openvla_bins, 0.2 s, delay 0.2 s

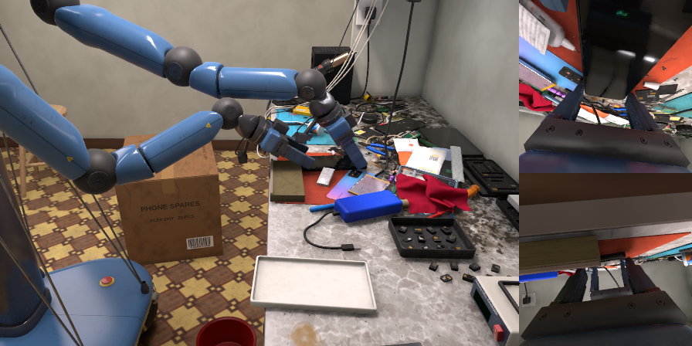R 114 -43 1031, 85 43 29, -9 -43 90, 69. L 243 -43 1043, 56 72 41, -10 -43 90, 75. Camera 474, 0 -88 -47

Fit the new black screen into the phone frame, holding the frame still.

128 128 128 128 128 128 228 128 128 128 128 128 128 195
